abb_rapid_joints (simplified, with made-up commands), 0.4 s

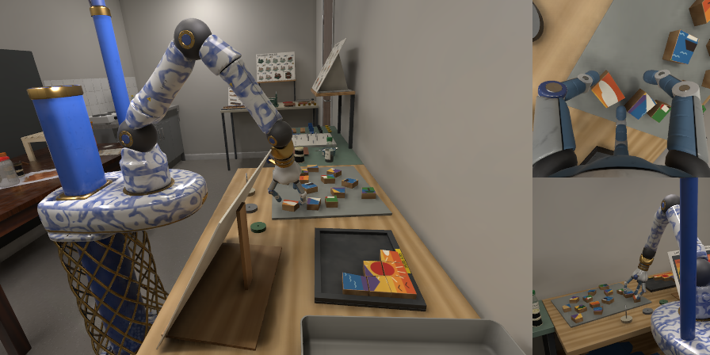R joints 12 37 8 110 34 33 -46, 523 53 52, 11 38 -92, 97 16 18, 70, tips 0 -43 146, 38 22 147, -37 21 146. Torso joints 590. Base. Camera 530 -818 448, -10 93 -35, 99 8 -6
MoveAbsJ [12.1,37.4,8.3,110.4,34.1,32.6,-46.2], v10, fine, tool0;
g_MoveTo 70.5;
Set_thumb [0.0,-43.0,146.2];
Set_index [37.7,22.0,147.1];
Set_middle [-37.3,21.4,146.4];
Set_torso [590.1];
Set_base [0.0,0.0,0.0];

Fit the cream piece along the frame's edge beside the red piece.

MoveAbsJ [12.6,39.0,8.9,110.6,34.8,30.8,-47.1], v40, fine, tool0;
g_MoveTo 57.0;
Set_thumb [0.0,-37.1,146.2];
Set_index [30.7,18.2,146.3];
Set_middle [-31.8,18.4,146.4];
Set_base [0.0,-0.1,0.0];
